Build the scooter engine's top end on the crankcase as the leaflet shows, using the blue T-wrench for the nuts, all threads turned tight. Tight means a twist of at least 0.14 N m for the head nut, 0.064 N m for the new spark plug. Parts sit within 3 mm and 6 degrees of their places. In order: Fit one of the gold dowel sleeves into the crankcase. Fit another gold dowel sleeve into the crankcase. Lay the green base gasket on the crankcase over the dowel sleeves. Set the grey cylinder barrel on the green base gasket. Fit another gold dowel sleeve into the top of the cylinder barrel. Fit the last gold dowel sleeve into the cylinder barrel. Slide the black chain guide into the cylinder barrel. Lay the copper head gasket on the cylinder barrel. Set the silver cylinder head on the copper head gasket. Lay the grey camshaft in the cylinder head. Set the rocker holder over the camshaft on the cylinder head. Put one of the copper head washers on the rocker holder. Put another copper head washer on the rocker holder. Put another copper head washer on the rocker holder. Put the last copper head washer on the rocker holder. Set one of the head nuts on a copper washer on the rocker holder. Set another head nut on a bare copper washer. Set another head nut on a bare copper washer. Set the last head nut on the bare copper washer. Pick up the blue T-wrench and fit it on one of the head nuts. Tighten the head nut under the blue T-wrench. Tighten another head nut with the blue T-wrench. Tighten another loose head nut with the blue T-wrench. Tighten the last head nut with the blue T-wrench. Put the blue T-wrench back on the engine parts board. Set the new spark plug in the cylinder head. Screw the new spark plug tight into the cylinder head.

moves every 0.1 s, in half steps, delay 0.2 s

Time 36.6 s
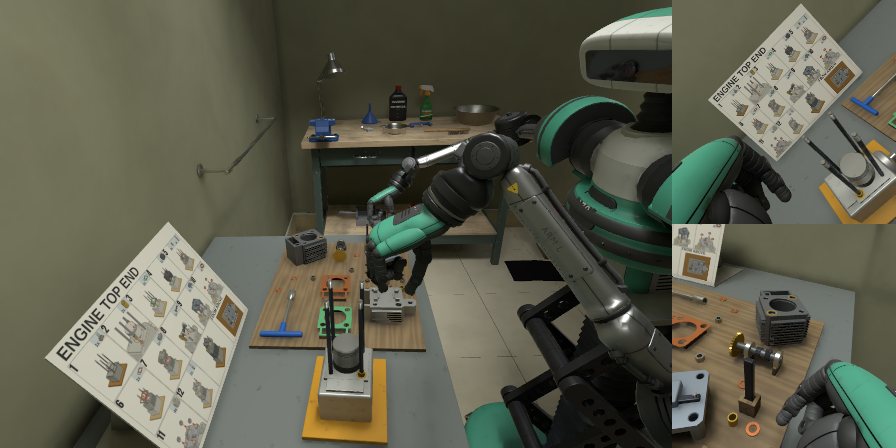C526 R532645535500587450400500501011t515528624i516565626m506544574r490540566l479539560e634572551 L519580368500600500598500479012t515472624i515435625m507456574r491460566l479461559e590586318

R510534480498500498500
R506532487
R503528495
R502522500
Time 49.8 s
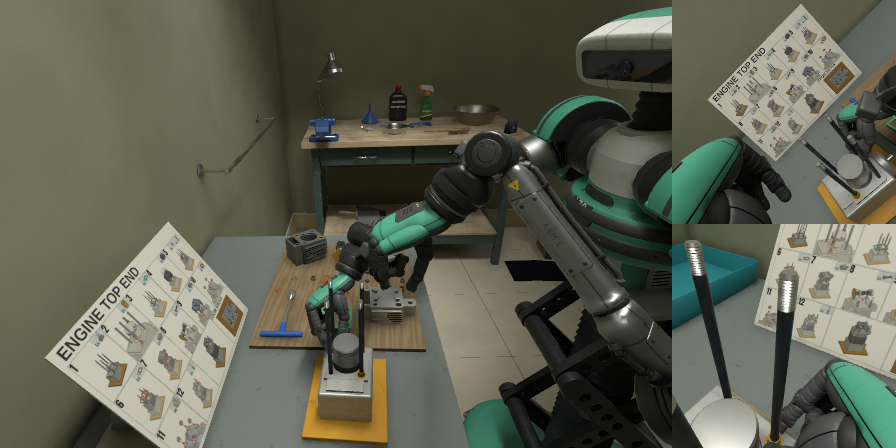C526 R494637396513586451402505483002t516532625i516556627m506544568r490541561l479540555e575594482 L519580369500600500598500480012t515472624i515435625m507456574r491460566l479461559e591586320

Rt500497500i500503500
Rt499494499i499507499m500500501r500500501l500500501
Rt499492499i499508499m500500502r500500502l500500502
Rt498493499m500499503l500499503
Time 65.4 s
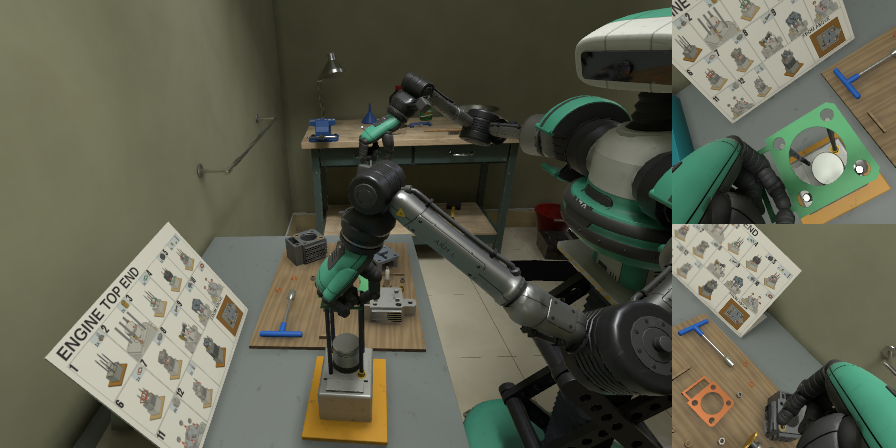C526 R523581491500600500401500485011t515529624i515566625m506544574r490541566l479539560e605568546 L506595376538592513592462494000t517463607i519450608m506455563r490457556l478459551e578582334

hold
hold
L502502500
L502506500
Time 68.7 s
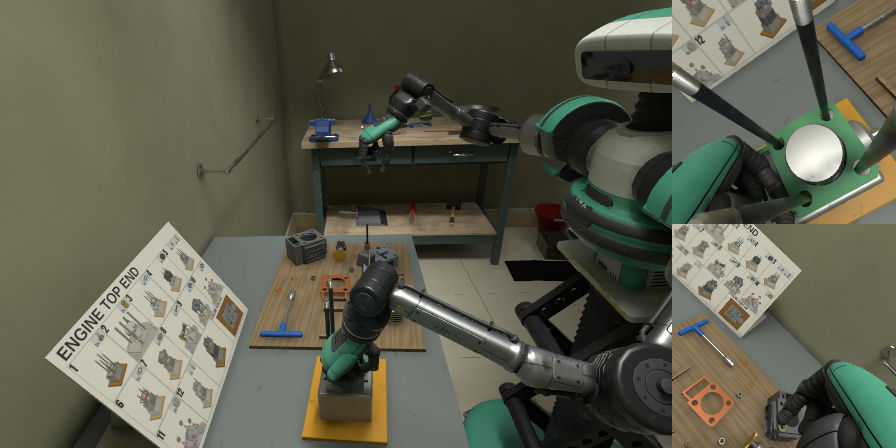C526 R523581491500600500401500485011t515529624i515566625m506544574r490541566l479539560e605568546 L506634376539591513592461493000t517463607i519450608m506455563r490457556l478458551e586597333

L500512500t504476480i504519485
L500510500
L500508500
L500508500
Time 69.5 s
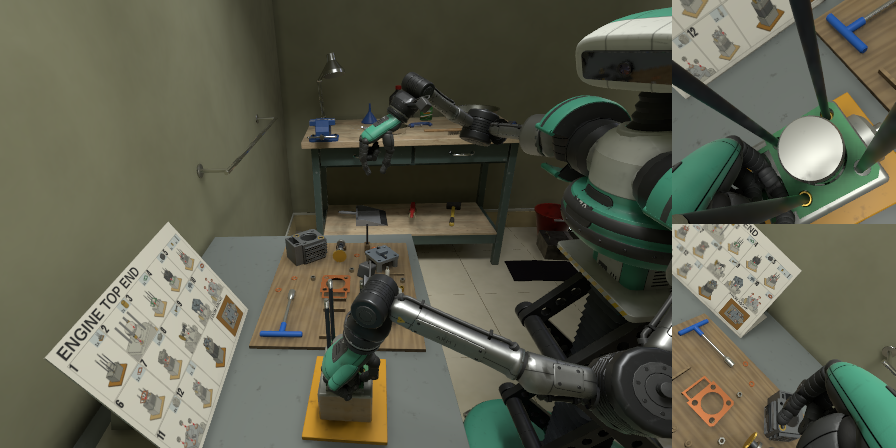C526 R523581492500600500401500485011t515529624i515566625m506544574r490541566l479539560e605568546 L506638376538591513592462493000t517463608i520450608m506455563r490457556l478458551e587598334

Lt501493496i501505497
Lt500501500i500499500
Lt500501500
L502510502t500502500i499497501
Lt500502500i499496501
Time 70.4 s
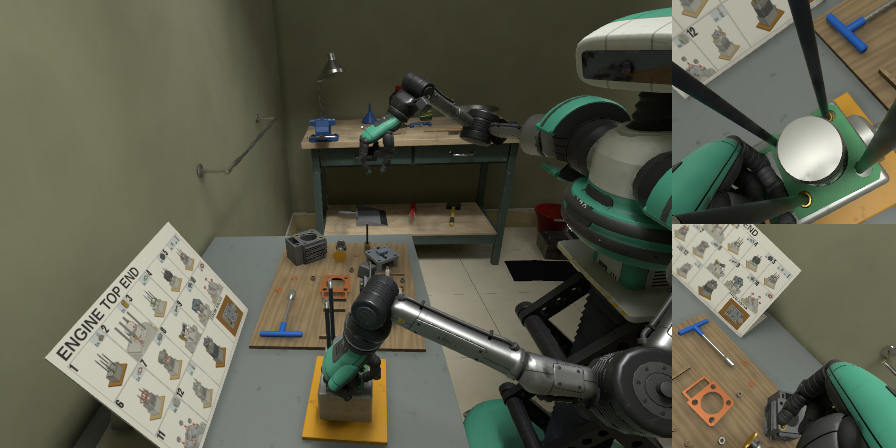C526 R523581492500600500401500485011t515529624i515566625m506544574r490541566l479539560e605568546 L506638376539591513592462493004t518470607i520447605m506455564r490457557l478459552e587598334

Lt500497499i497482503m500502505r500503504l501501505
R496502499 Lm500501504r500502504
Li497488504m500500505l500499503
Lm500499503r500500502l500500502
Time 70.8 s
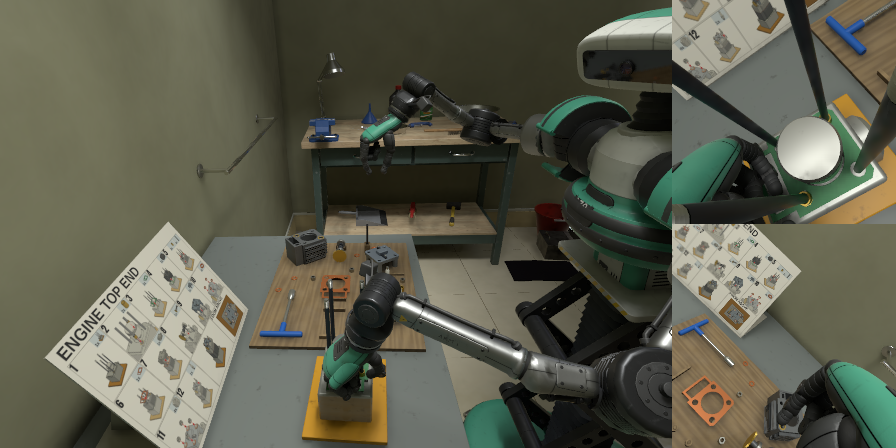C526 R524581492500600500401500485011t515529624i515566625m506544574r490541566l479539560e605568546 L506638376538592513593463493011t518472607i518434605m506458571r490460563l479461558e587598333

Li498490505
Li498491505r500499501
Li498492505
hold
Rt500495501i500506501m500500504 Li498493504
Rt500483502i500516502m499504521 Li498493504
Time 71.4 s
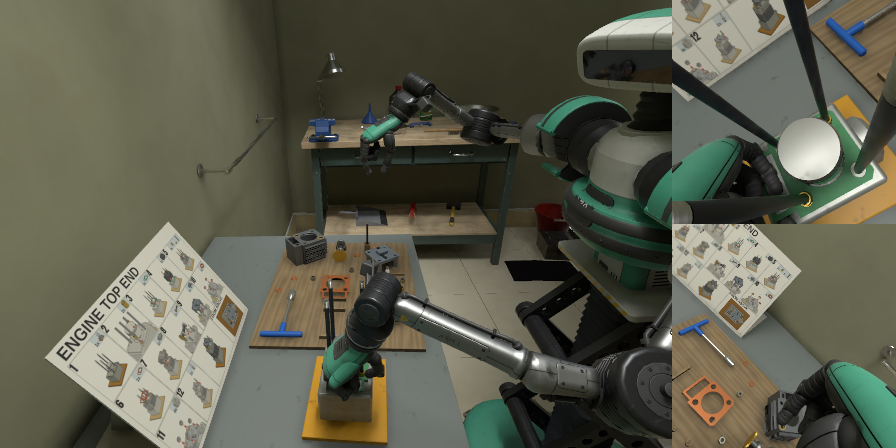C526 R524581492500600500401500485011t515529624i515566625m506544574r490541566l479539560e605568546 L506637376537592513593464493011t517471607i517433608m506457574r490460566l479461560e587598333

Rt500470501i502529501m497526543 Li498493504
Rt501467498i506529499m498554544 Li498494503
Rt501476496i506522496m500551525
Ri506510497m503536506
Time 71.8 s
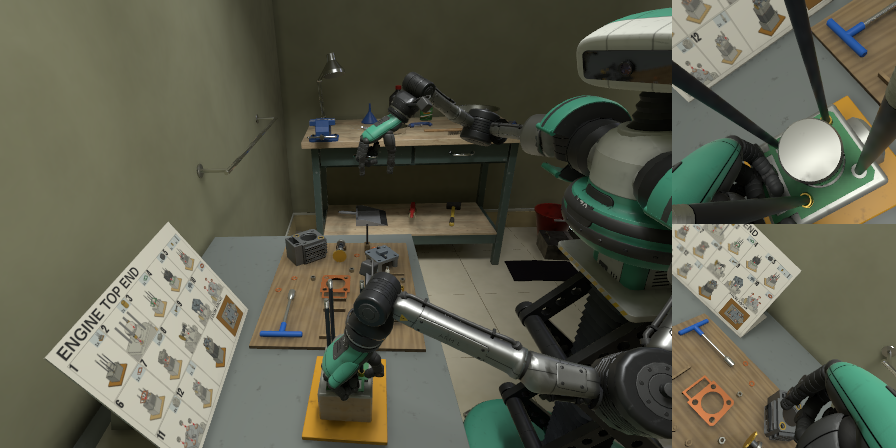C526 R523581492500600500401500485068t515500626i518595627m503570620r490541566l479539560e605568546 L506637376537592513593464493011t517471607i517434609m506457574r490460566l479461560e587598333

Li499494502
hold
Li499495502
Rm500501500
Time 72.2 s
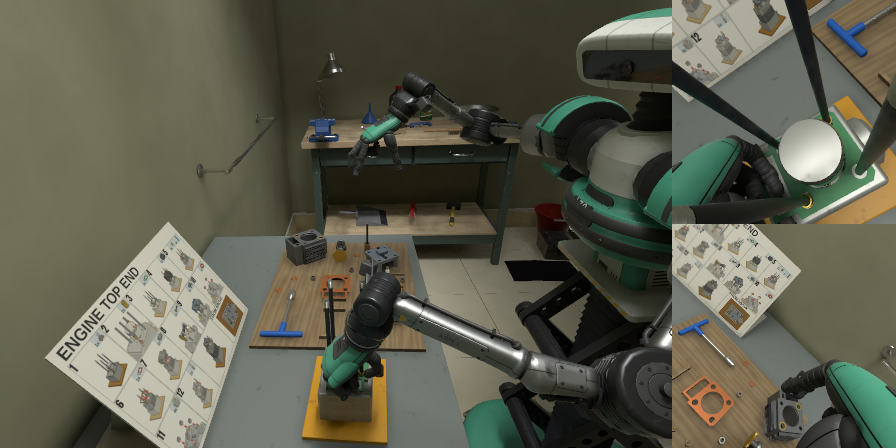C526 R523581492500600500401500485096t515488623i523601626m506606626r490541566l479539560e605568546 L506637376537592513593464493010t517471607i517435609m506457574r490460566l479461560e587598333

hold
Li499495502
L504510497
L504492497i499496502e492488500
L502470498i499497501
L498448498499498496500i500500499
L498434500499498496500i501503498
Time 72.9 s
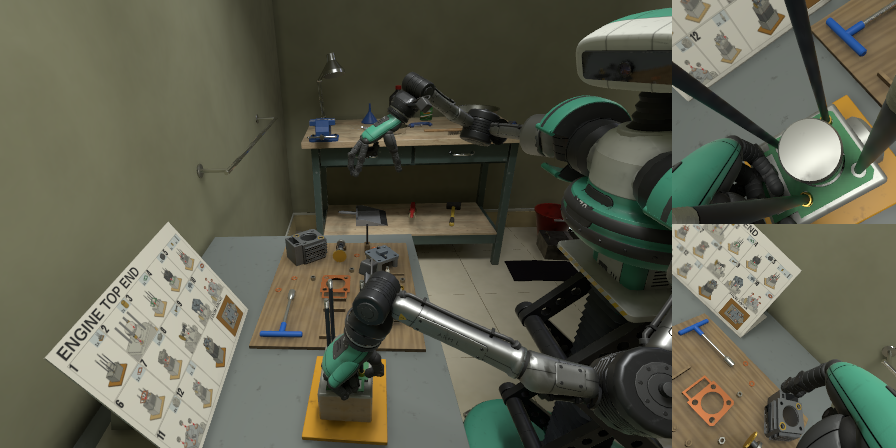C526 R523581492500600500401500485096t516487623i523601626m506606626r490541566l479539560e605568546 L506636376539591513592462493012t517471607i517431610m506457574r490460566l479461560e586597333

L498430502i501504498
L498432500
L498434500500500498500
L498434500
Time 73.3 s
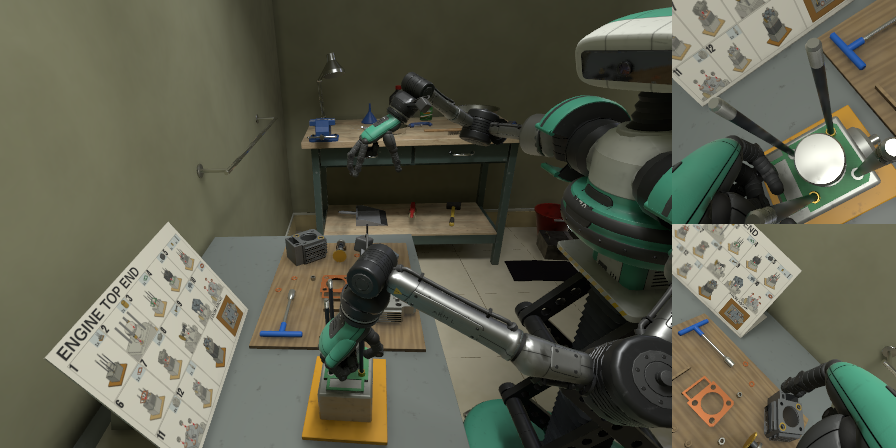C526 R523581492500600500401500485096t516487623i523601626m506606626r490541566l479539560e605568546 L506622376540591513592460494011t517471607i518434608m506457574r490460566l479461560e582591334

L498434500
L498432500500500498500
L498432500
L498436498
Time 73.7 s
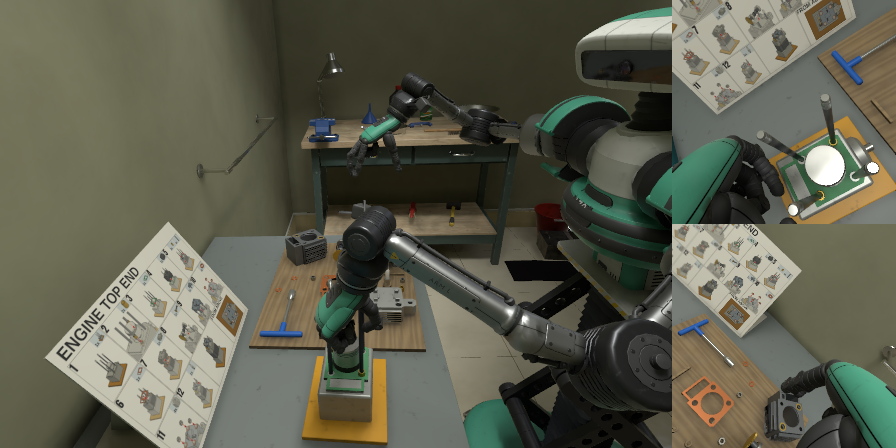C526 R523581491500600500401500485096t516488623i523601626m506606626r490541566l479539560e605568546 L505608376541590513591460494010t517471607i518435608m506457574r490460566l479461560e579586335

L500446498500500498500
L500458500
L500478500
L500494500
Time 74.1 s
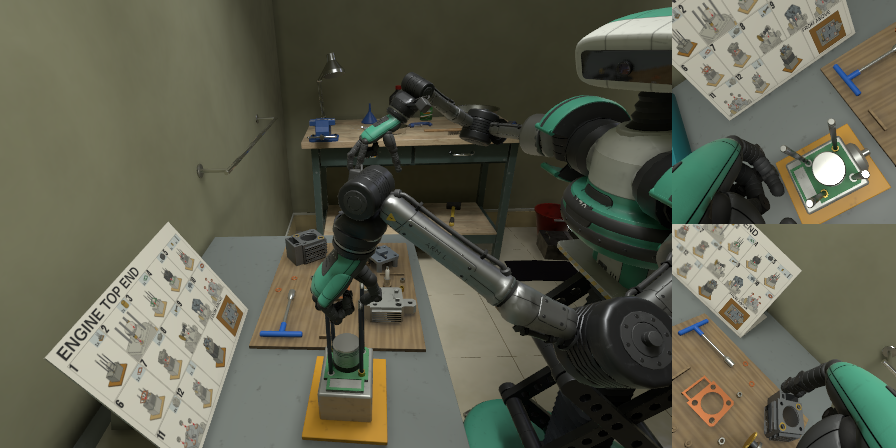C526 R523581491500600500401500485096t516488623i523601626m506606626r490541566l479539560e605568546 L505595376542590512591459494010t517471607i518435608m506457574r490460566l479461560e575580337

hold
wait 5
Lt500501503i499498504
Lt500510512i497487514
Lt502526517i497472516
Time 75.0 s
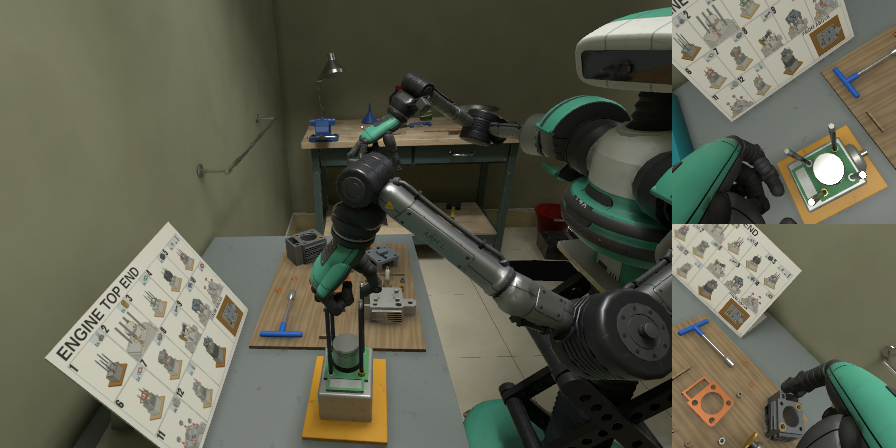C526 R523581491500600500401500485096t516488623i523601626m506606626r490541566l479539560e605568546 L505593376542590512591458494011t517471607i517434609m506457574r490460566l479461560e575579337

Lt499531513i499469510
Lt498529504i501476502
Lt497516499i501488498
Lt498507498
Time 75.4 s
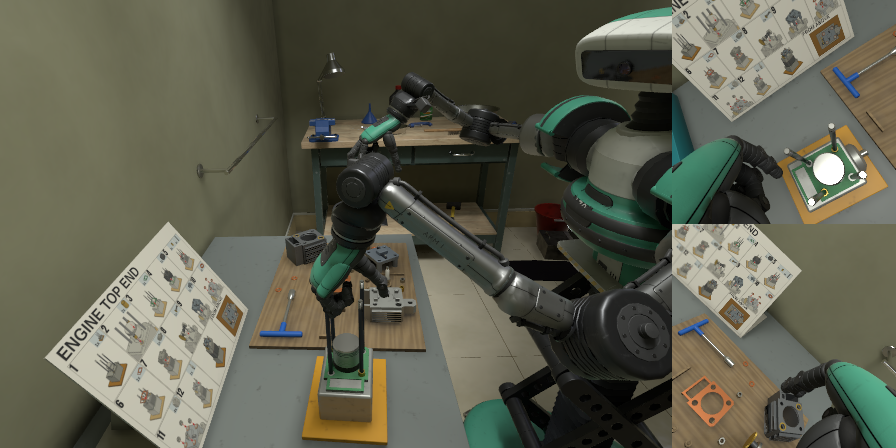C526 R523581491500600500401500485096t516488623i523601626m506606626r490541566l479539560e605568546 L505593376542590512591458494062t517505625i515399625m506457574r490460566l479461560e575579337

hold
hold
Lt500501500
hold
hold
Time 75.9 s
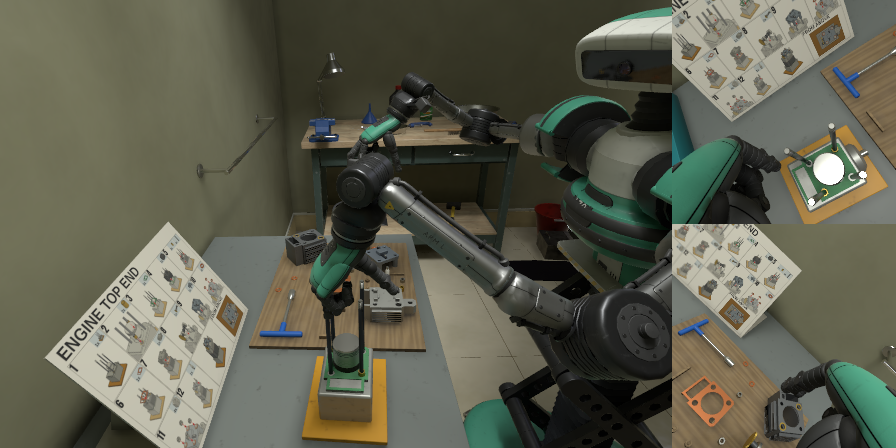C526 R523581491500600500401500485096t516488623i523601626m506606626r490541566l479539560e605568546 L505593376542590512591458494070t515512623i515398625m506457574r490460566l479461560e575579337

hold
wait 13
Le501492494
Le505478481
Le509466472
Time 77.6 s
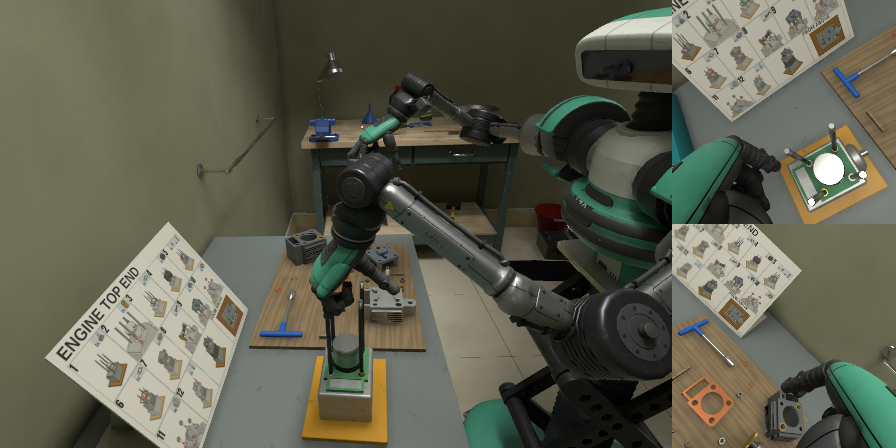C526 R523581491500600500401500485096t516488623i523601626m506606626r490541566l479539560e605568546 L505593376542590512591458494070t515512623i515398625m506457574r490460566l479461560e575579337

Le509460472
Le509456474
Le510456476
Le508456480
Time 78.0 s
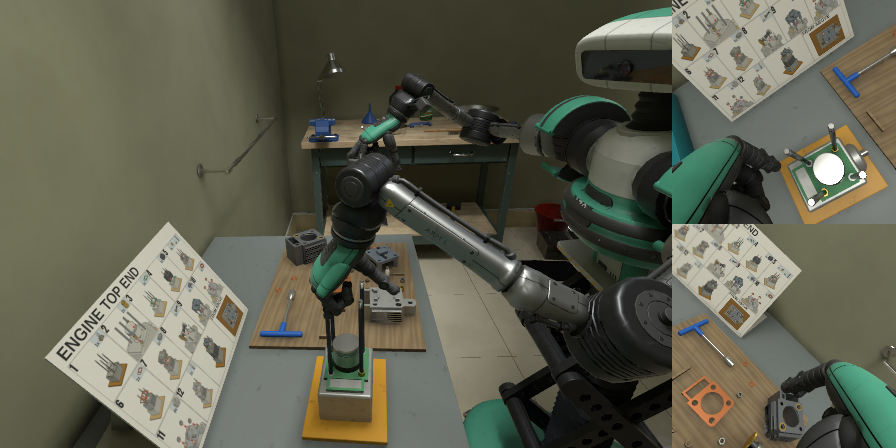C526 R523581491500600500401500485096t516488623i523601626m506606626r490541566l479539560e606568546 L505593376542590512591458494070t515512623i515398625m506457574r490460566l479461560e577570331

L500500498e511454482
Le510456486
Le508460490
Le509456492
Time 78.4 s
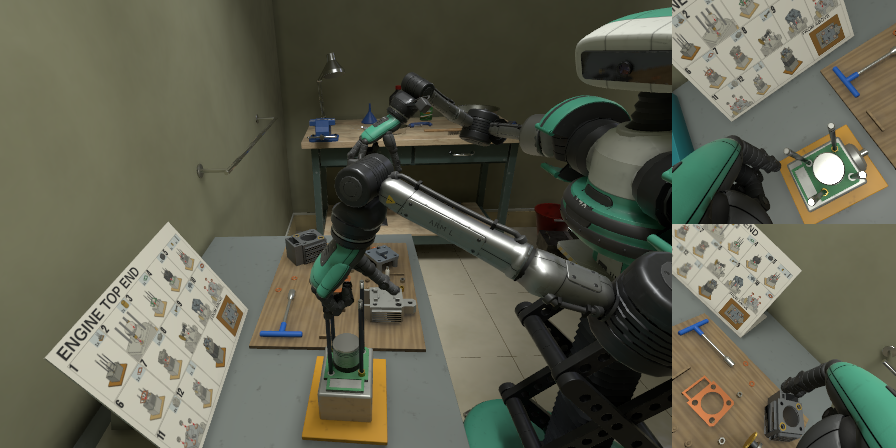C526 R523581491500600500401500485096t516488623i523601626m506606626r490541566l479539560e605568546 L505593376542590512591458494070t515512623i515398625m506457574r490460566l479461560e578563328

Le509454494
Le509456496
Le510456498
L502498498
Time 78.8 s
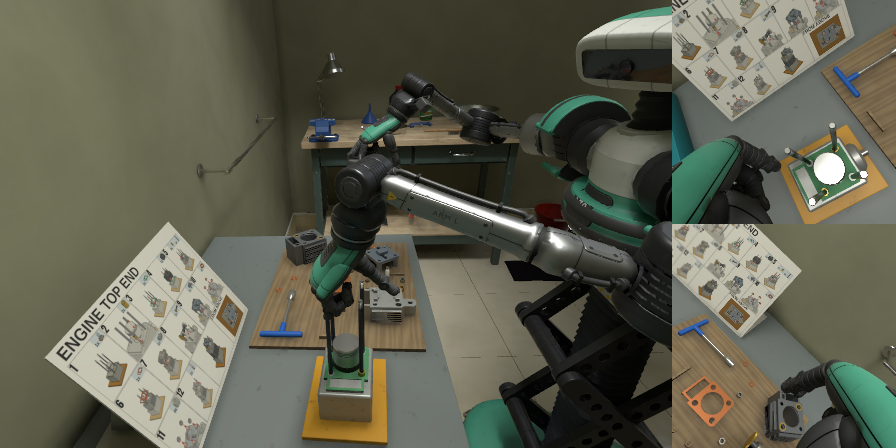C526 R523581491500600500401500485096t516488623i523601626m506606626r490541566l479539560e606568546 L505593376542590512591458494070t515512623i515398625m506457574r490460566l479461560e581551327

hold
hold
hold
hold
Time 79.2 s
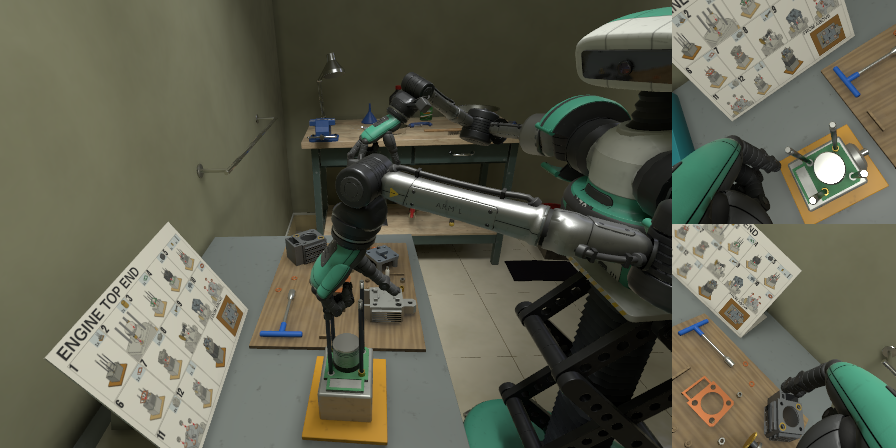C526 R523581491500600500401500485096t516488623i523601626m506606626r490541566l479539560e606568546 L505593376542590512591459494070t515512623i515398625m506457574r490460566l479461560e581548326

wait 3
R494502481496504501500 L500482500
R486504460492508501500 L496466503502500500500t500498500i500498499
R480506437488514500500 L487460509505506505500e498482511
R474508417484518501500 L477466517509512513500t500498501i500499500
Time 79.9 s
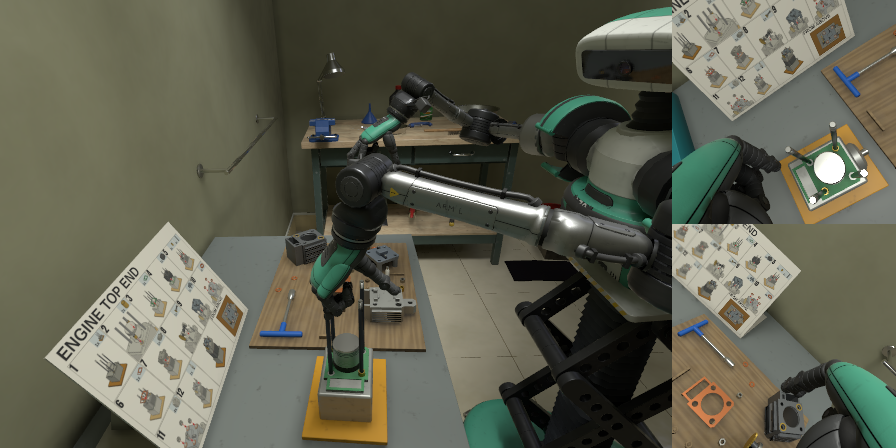C526 R522581489499600498401499487096t515487623i523601626m506606626r490541566l479539560e603569545 L505591376542590512591459494070t515512623i515398625m506457574r490460566l479461560e581547327

R470510406480520504500 L470478522512518518500
R469510402480520504500 L464494525514520520500t500496501i499500500
R469510402480520504500 L462500527514522520500t500492502i500504501l500500499
R469508402480520504500 L462502527514522522500t500496500i500502500l501500500
